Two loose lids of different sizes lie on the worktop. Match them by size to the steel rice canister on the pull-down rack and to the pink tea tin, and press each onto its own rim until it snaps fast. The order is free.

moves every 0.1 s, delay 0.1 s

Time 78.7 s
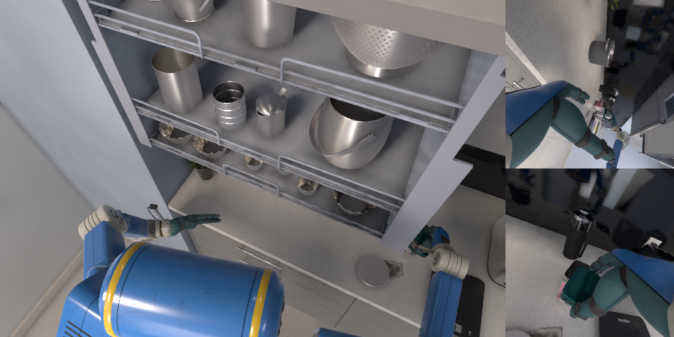C556 R630782368479594528569494572075t514503625i521592626m504593625e585740264 L446780389582449475444433451096t515513623i522394624m504393625e388716352

R506500511502501499500
R503501511
R500503513t503543493
R499503513
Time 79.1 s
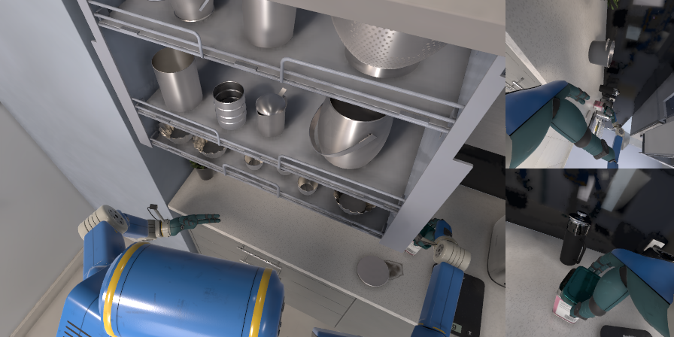C556 R633783375480593530569491572075t514503625i521592626m504593625e585739271 L446780389582449475444434451096t515513623i522394624m504393625e388716352

R498502512
R498503508496500500500
R499505504493500500500
R500506501492500499500
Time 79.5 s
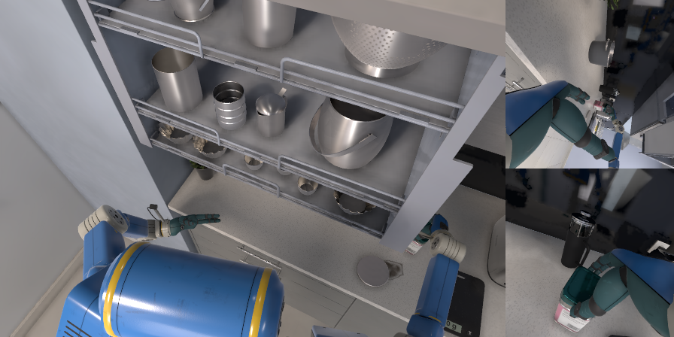C556 R632785379480594526569494572075t515503625i520592626m504593625e585737277 L446780389582449475444434451096t515513623i522394624m504393625e388716352

R500506500493500499500
R500503499495500500500
R499502498497500500500
hold
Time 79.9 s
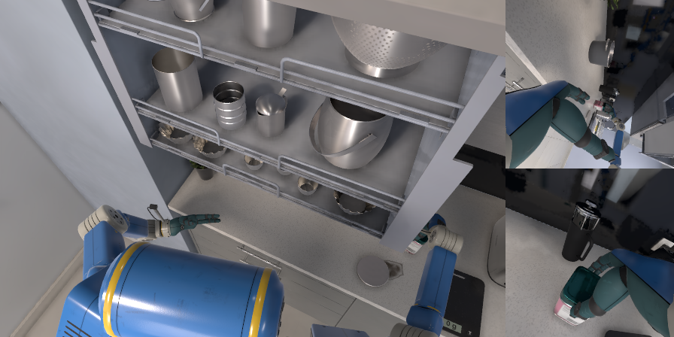C556 R633788379481596518569501572075t515503625i521592626m504593625e585736280 L446780389582449475443434451096t515513623i522394624m504393625e388716352

R499500498499500500500
hold
hold
hold
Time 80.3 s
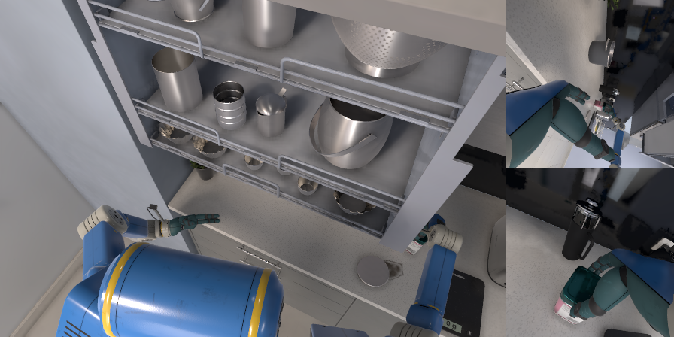C556 R632788379481597517569501572075t515503625i521592626m504593625e585736280 L446780389582449475443434451096t515513623i522394624m504393625e388716352

hold
R500503498
R500506498
R500509498
R500512499
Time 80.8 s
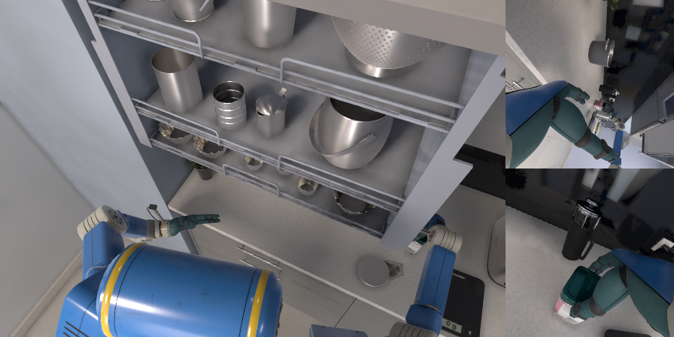C556 R632788379482597518569500572075t515503625i521592626m504593625e585736280 L446780388582448475443434451096t515513623i522394624m504393625e388716352

R500515499
R500517498
R500518498i500473499m500486499
hold
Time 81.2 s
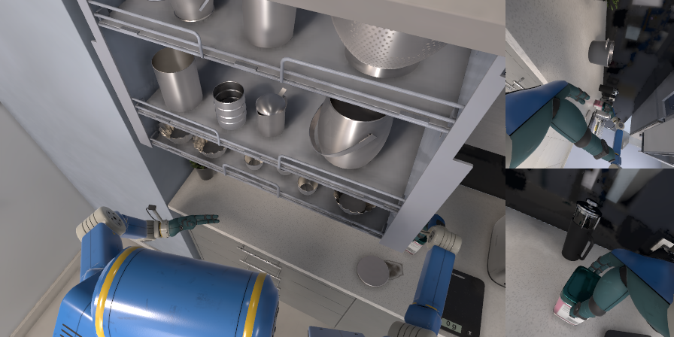C556 R633789379482597518569499572075t515502625i521592626m504593625e585736281 L445780388582448475443434451096t515513623i522394624m504393625e389716352

hold
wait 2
R499513498
R499510498
R500507499
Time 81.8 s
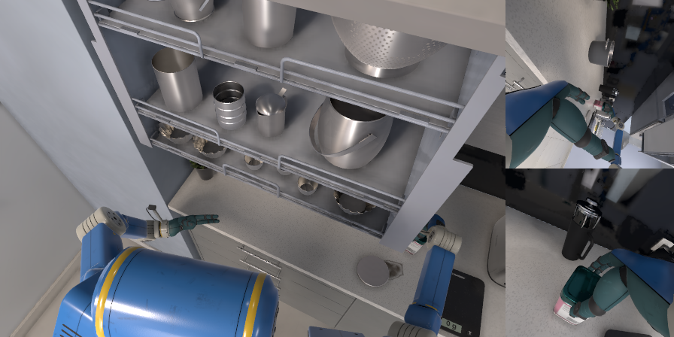C556 R633789379482597518569500572075t515503625i522592626m504593625e585736281 L445780388582448475443434451096t515513623i522394624m504393625e389716352

R500503499
R500500498
R500497499
hold
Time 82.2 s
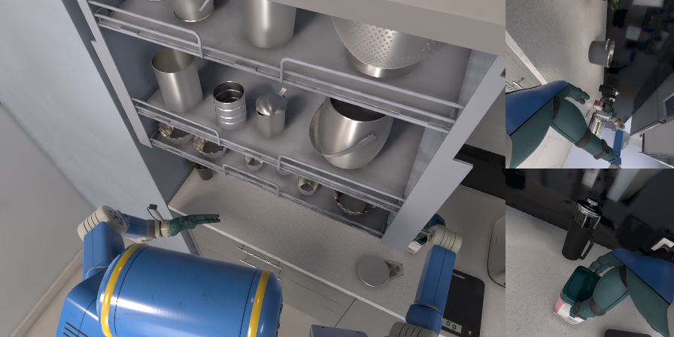C556 R633788379481597517569501572075t515503625i522593626m504593625e585736280 L446780389582449475443434451096t515513623i522394624m504393625e388716352

R499497498
hold
hold
hold
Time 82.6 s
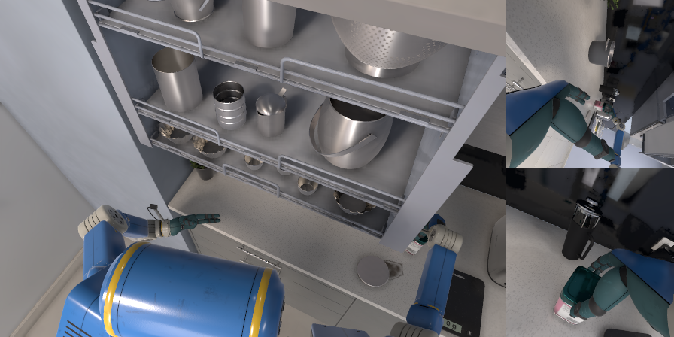C556 R633788379481597517569501572075t515503625i522593626m504593625e585736280 L446780389582449475444434451096t515513623i522394624m504393625e388716352

hold
R500497499
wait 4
R499498499t502527498i499483500m500491499
R499500499t500505500i500497500m500498500
Rt500498500i500502500m500502500
Rt500497500i500504500m500504500
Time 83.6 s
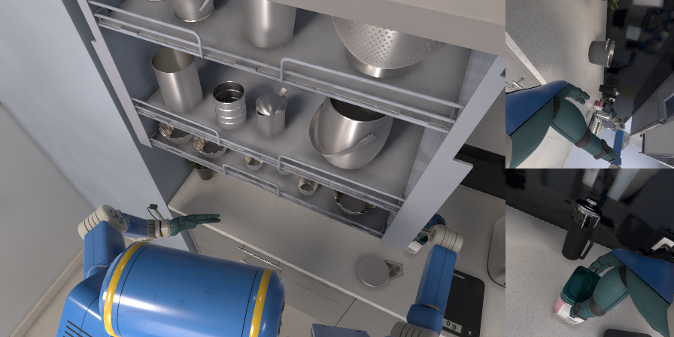C556 R633788379481597517569501572078t515501624i521593626m504594625e585736280 L446780389582449475443434451096t515513623i522394624m504393625e388715352

Rt500491500i500508500m500508500
Rt501485498i500510499m500511500
Rt501488498
Rt501495499
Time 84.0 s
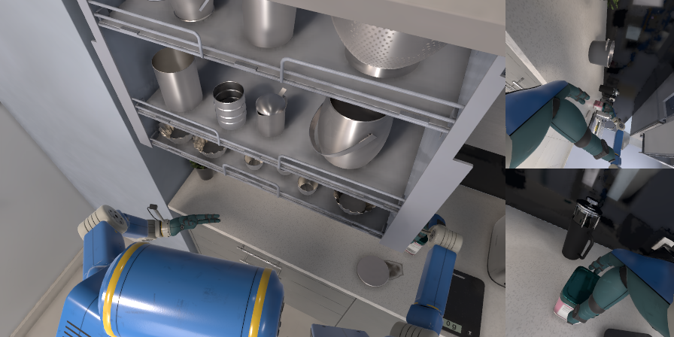C556 R633789379481597517569501572096t515489623i521604625m504604625e585736280 L446780389582449475443434451096t515513623i522394624m504393625e388716352

Ri500502499
hold
Rt500501500
hold
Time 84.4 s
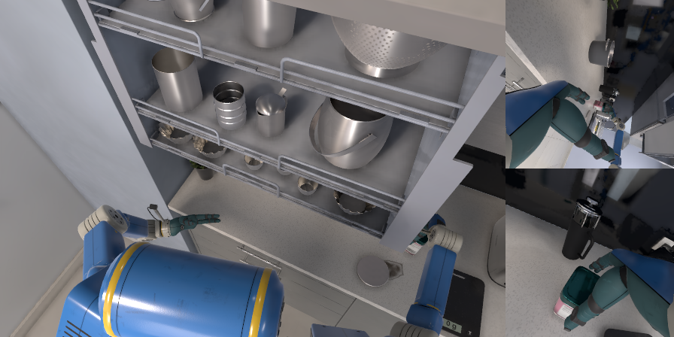C556 R633789379481597517569501572096t516488623i521602626m504606625e585736280 L446780389582449475443434451096t515513623i522394624m504393625e388716352

R500499499
hold
hold
R499499499
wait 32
R499489498t499510502i500498500m500489500
R498480498501500500500
